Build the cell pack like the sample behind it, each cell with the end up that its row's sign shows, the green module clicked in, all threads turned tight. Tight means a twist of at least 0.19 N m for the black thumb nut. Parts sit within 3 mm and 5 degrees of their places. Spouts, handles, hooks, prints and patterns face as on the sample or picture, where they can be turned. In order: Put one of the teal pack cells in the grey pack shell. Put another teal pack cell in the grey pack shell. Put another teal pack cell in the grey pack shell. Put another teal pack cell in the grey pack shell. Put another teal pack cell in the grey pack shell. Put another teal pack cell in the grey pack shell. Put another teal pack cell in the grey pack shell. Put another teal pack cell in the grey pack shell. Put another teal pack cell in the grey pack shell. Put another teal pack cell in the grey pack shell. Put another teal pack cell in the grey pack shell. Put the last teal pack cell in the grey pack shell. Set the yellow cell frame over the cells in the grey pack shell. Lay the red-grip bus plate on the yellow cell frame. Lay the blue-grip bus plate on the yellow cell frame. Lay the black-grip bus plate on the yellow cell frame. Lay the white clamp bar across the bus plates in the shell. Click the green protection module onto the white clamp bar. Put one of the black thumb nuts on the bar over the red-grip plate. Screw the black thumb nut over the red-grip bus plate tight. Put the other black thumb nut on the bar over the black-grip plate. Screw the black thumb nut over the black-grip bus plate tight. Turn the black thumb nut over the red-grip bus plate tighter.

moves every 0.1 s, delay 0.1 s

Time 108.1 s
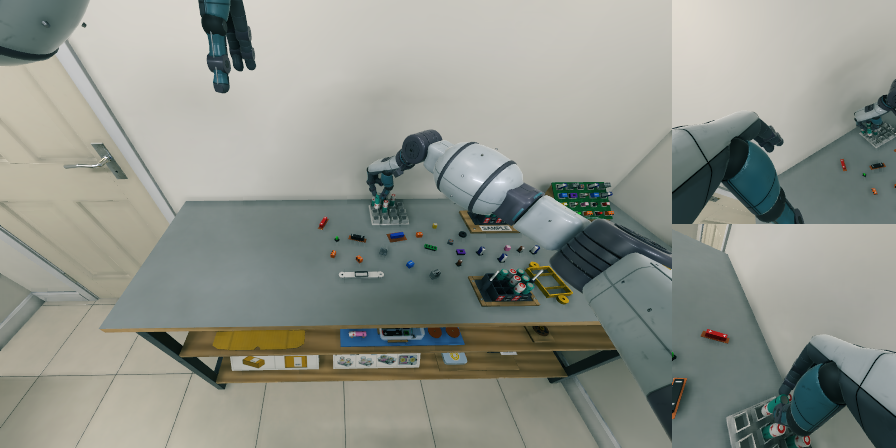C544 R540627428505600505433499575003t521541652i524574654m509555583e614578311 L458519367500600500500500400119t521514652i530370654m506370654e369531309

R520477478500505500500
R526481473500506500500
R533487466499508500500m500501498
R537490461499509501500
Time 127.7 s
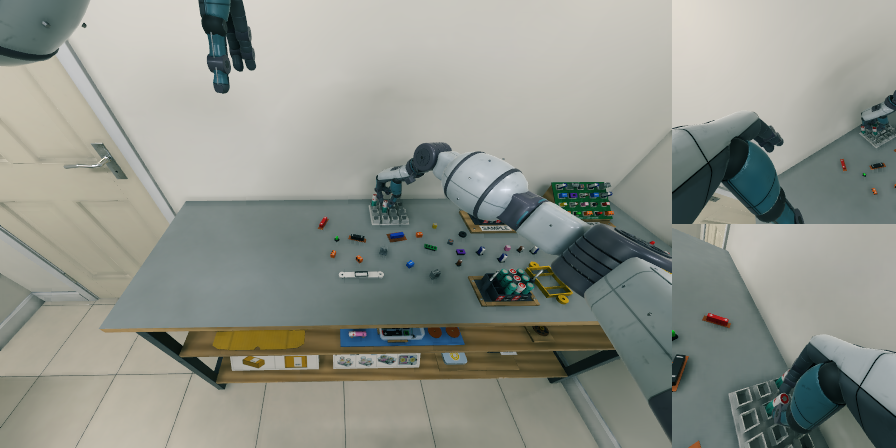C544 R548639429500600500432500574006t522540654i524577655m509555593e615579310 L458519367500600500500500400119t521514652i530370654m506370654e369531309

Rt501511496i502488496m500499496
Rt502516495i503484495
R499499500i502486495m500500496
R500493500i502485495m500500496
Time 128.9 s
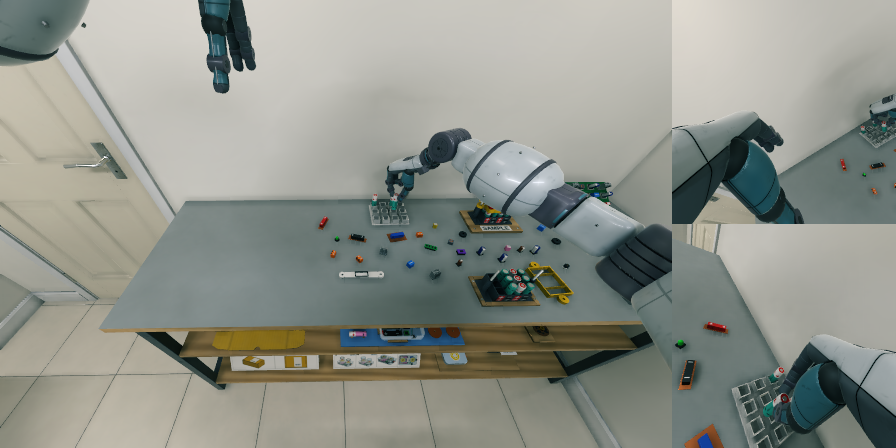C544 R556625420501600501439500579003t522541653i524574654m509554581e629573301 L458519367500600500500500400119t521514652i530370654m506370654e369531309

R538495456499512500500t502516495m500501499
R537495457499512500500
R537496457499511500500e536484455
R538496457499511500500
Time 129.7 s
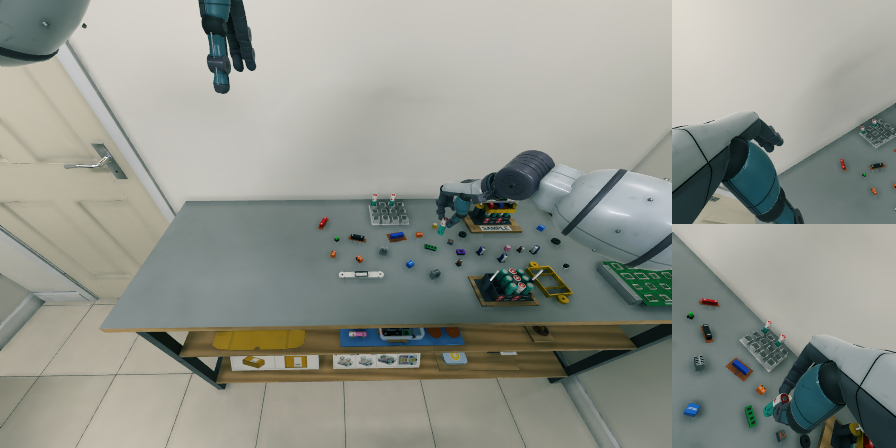C544 R587621383500600501469499595003t521542653i524575654m509555579e659563263 L458519367500600500500500400119t521514652i530370654m506370654e369531309

R537495457500511500500
R538495457499512500500
R537496457499511500500
R534497461499510500500
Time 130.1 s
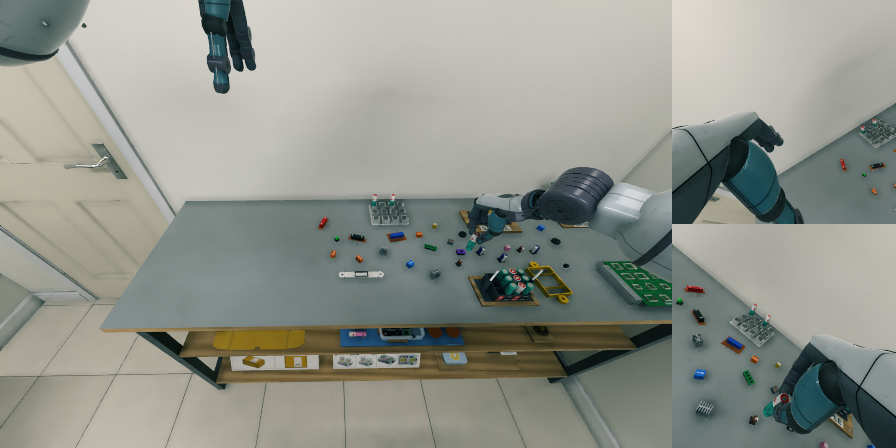C544 R602619365500600501485499599003t521542653i524575654m509555579e668551242 L458519367500600500500500400119t521514652i530370654m506370654e369531309

R528499467499509500500
R519503478499506500500
R510506488499503500500
R505506496
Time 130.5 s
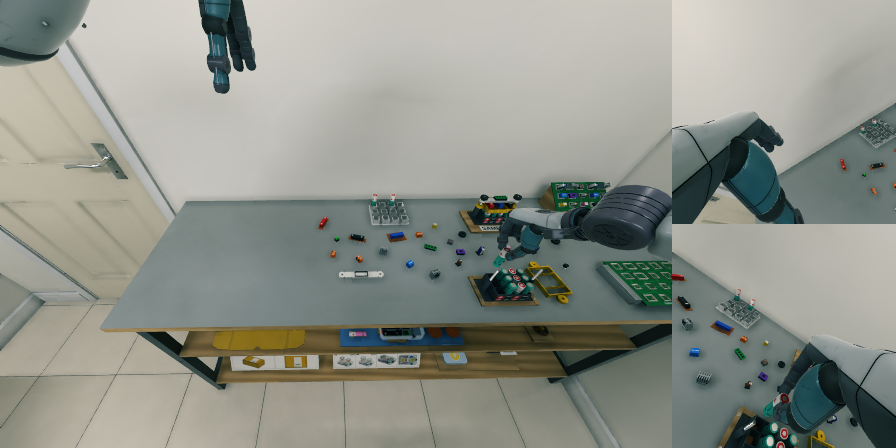C544 R614618351500600500498500600003t521542653i524575654m509555579e671538228 L458519367500600500500500400119t521514652i530370654m506370654e369531309

R502502500500501500500
hold
hold
R500505498501500500500
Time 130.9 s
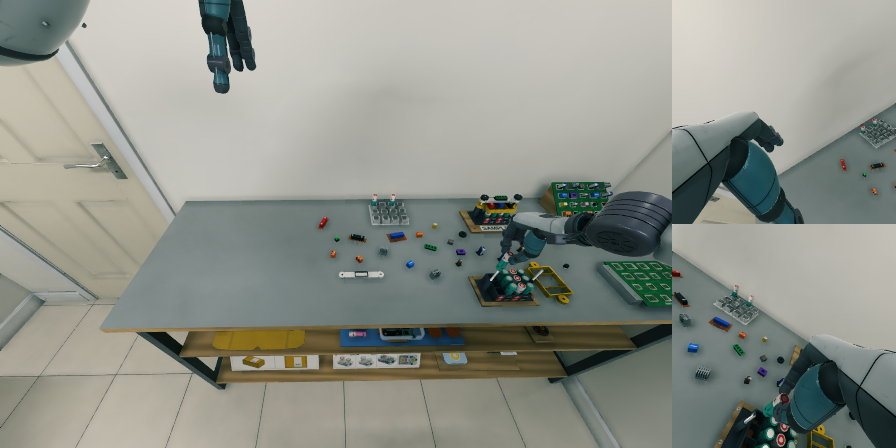C544 R615620350500600500499500600003t521542653i524575654m509555579e671538226 L458519367500600500500500400119t521514652i530370654m506370654e369531309

R500513497502500500500
R500522498
R499527499
R499530500
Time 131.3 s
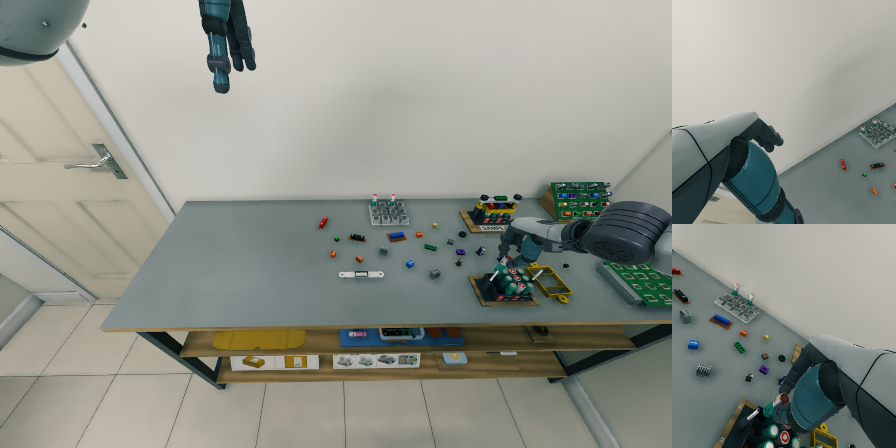C544 R615625349500600502499498600003t521542653i524575654m509555579e671538226 L458519367500600500500500400119t521514652i530370654m506370654e369531309

R500529500t502512497i502489497
R500524500t501504499i501496499
R500517499t500499500i500501500
R500509499
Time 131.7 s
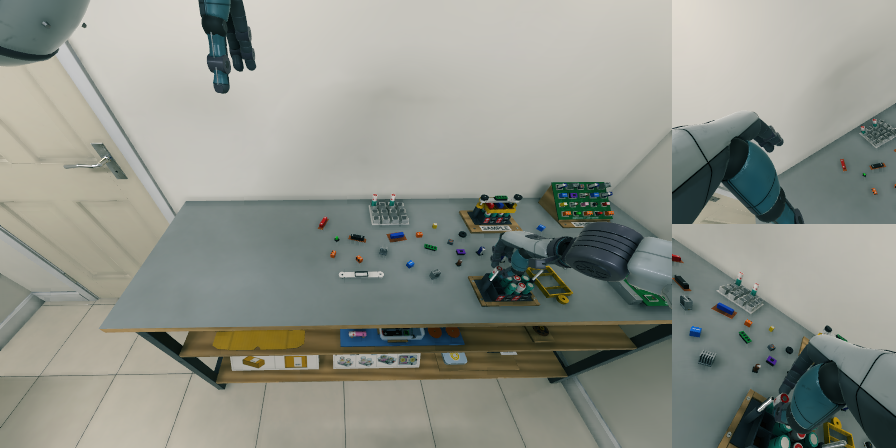C544 R615636349500600502499498600003t522541653i524575655m509555579e670542229 L458519367500600500500500400119t521514652i530370654m506370654e369531309

Rt500499500
Rt500499500i500501500
Rt500497500i499503500
Rt500496500i499504500
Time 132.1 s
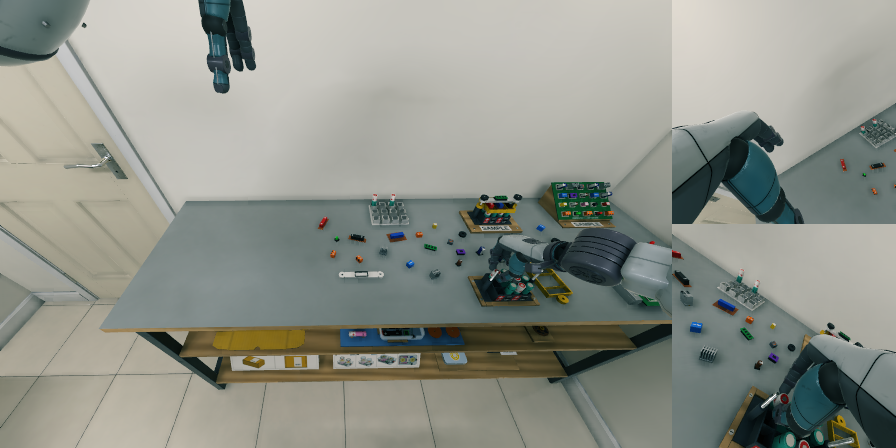C544 R615639349500600502499498600006t521539653i524577655m509555579e670543229 L458519367500600500500500400119t521514652i530370654m506370654e369531309

Rm500500501
Ri500501500m500499503
R500499500t500499500m500499507
R500494501t500499500m500498509
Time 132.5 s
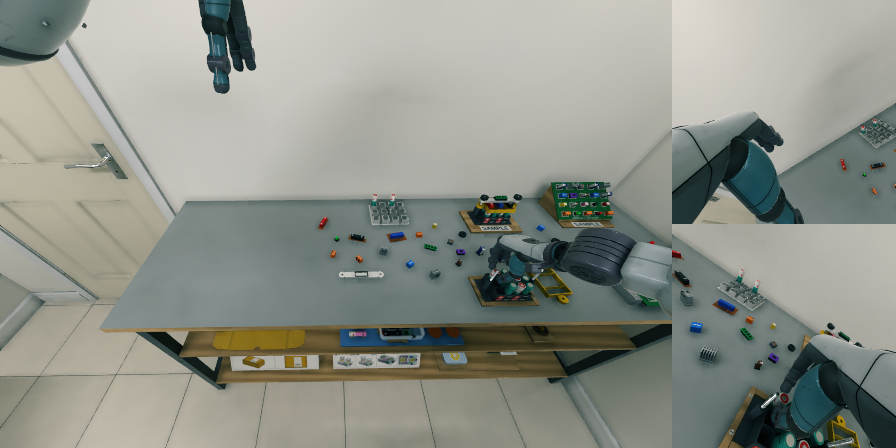C544 R615639349500600502499498600012t521536653i523581655m509555580e670543229 L458519367500600500500500400119t521514652i530370654m506370654e369531309

R500488501i500501500m500500506
R499478502500499500500
R497471505m499500503
R493470512500497500500m499500503
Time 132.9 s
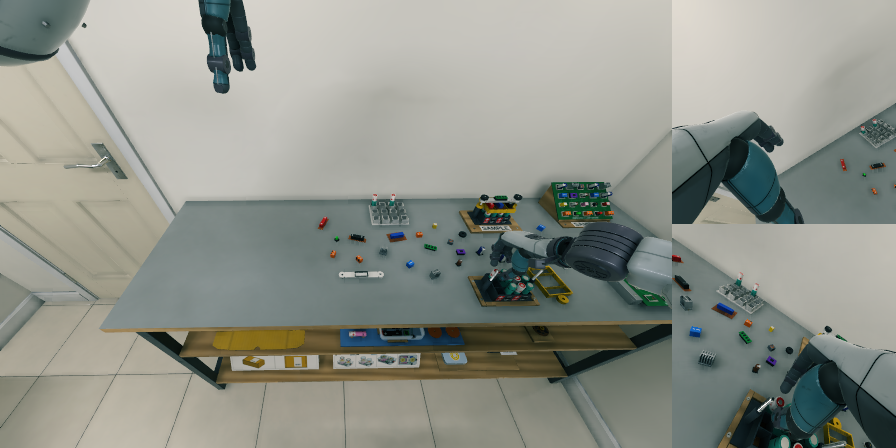C544 R615634350500600502499498600012t521535653i523581655m509554588e671541228 L458519367500600500500500400119t521514652i530370654m506370654e369531309

R487475520500495500500t500498500i499502500
R482483528500493500500t500497500m500500503
R478490535500492500500m500501503e493521534
R474496541499491500500i500501500e490527541
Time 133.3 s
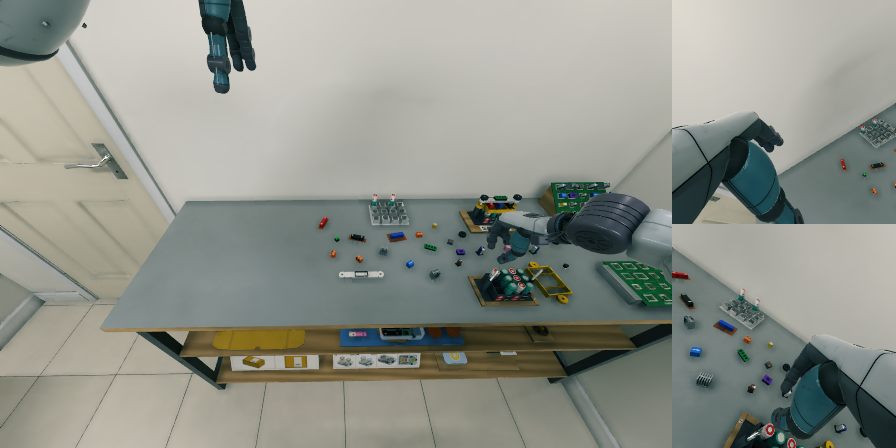C544 R610623357500600502492498600014t521534653i523583655m508554591e670545233 L458519367500600500500500400119t521514652i530370654m506370654e369531309

R470498547500490500500e486531547
R468502548500489500500e482531550
R469502547500489500500
R469501547500489500500
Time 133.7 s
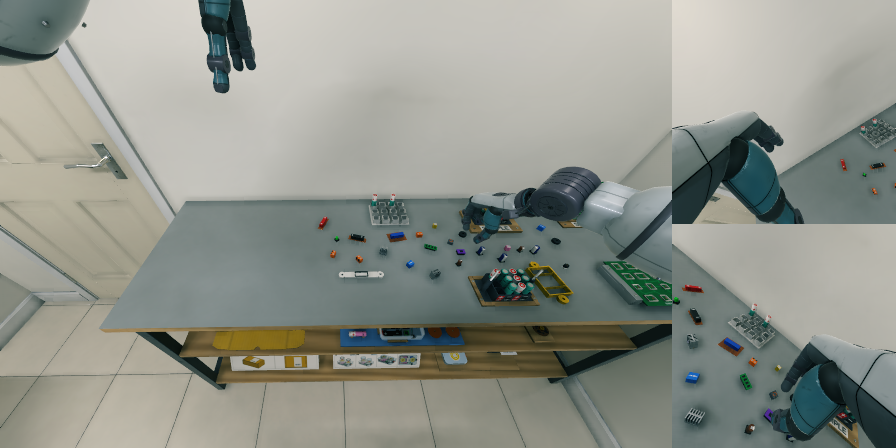C544 R599622375500600501478499598017t521532653i523584655m508555593e665556252 L458519367500600500500500400119t521514652i530370654m506370654e369531309

R469502546501489499500
R469502546501489499500
R469502546501490500500
R469502547501490500500e468512546
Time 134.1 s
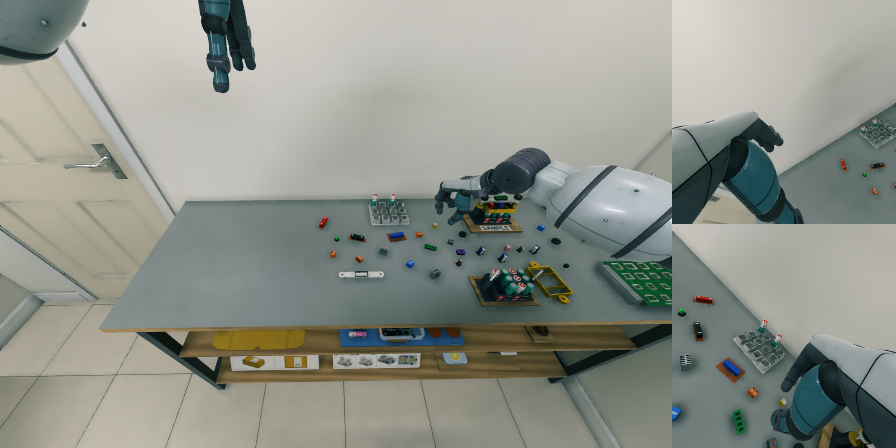C544 R586623395500600500463500593017t521532653i523584655m508555593e654566272 L458519367500600500500500400119t521514652i530370654m506370654e369531309

R469502547501489500500e465509546
R470501547500489500500e462508545
R470502546500489500500e458507544
R469503546501490499500e455505543
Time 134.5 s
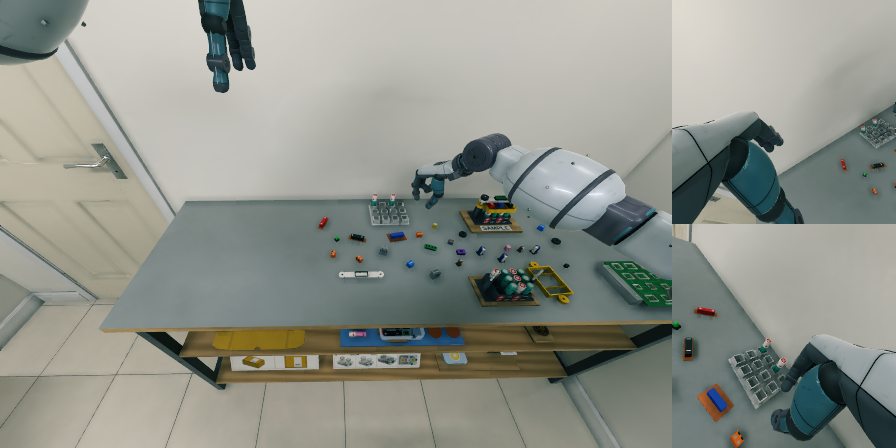C544 R573624414499600500449500586017t521532653i523584655m508555593e639570292 L458519367500600500500500400119t521514652i530370654m506370654e369531309

R469502545501490499500e453502542
R472504540501491499500e454501537
R478505534501492500500e458500531
R486506523501495500500
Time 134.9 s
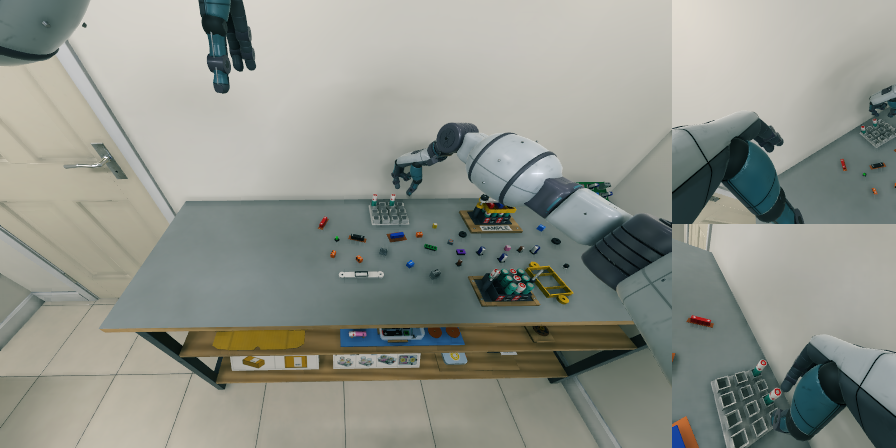C544 R561625433500600500436500577017t521532653i523584655m508555593e620572309 L458519367500600500500500400119t521514652i530370654m506370654e369531309

R493508512
R499507504501499499500
hold
hold
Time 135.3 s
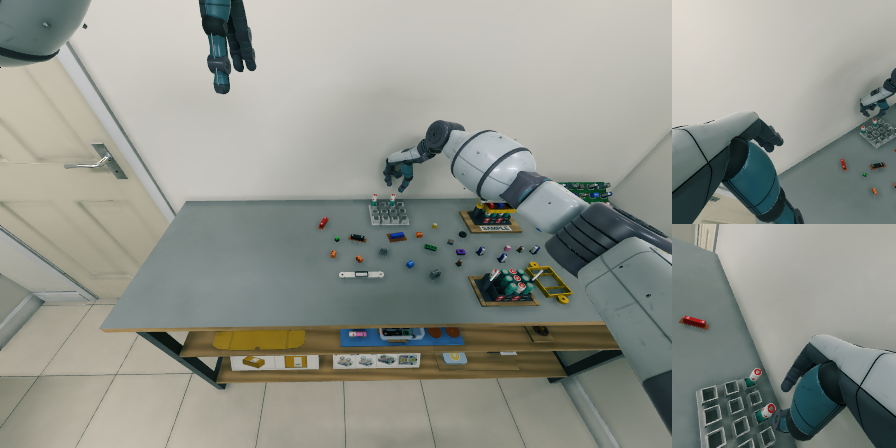C544 R557628440500600500433500574017t521532653i523584655m508555593e611572315 L458519367500600500500500400119t521514652i530370654m506370654e369531309

hold
hold
hold
R499505499
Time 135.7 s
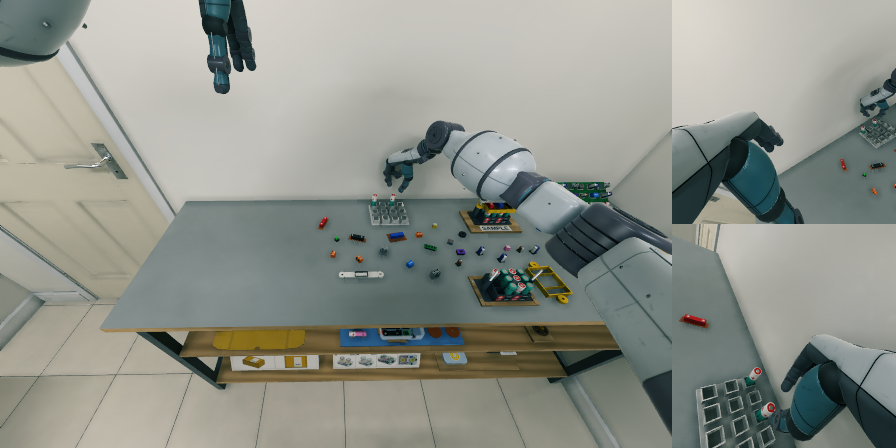C544 R557628440500600500432500574017t521532653i523584655m508555593e611572315 L458519367500600500500500400119t521514652i530370654m506370654e369531309

R499511499
R499519499
R500521500499501501500t500502500i500498500
R500520499t500506500i500495500
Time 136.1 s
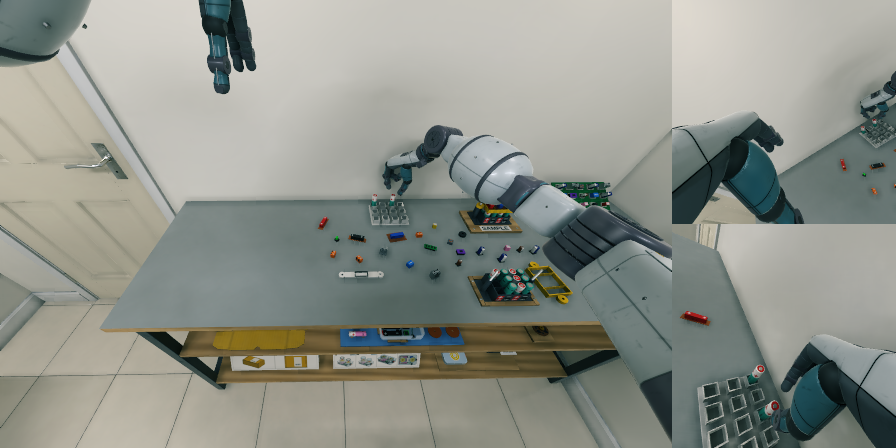C544 R557632439500600500432500574017t521532653i523584655m508555593e610574315 L458519367500600500500500400119t521514652i530370654m506370654e369531309

R500515500500500500500t501509500i501492500
R500507500t500507500i501492500
Rt501504499i501496499m500500499
Rt499500500i500499500
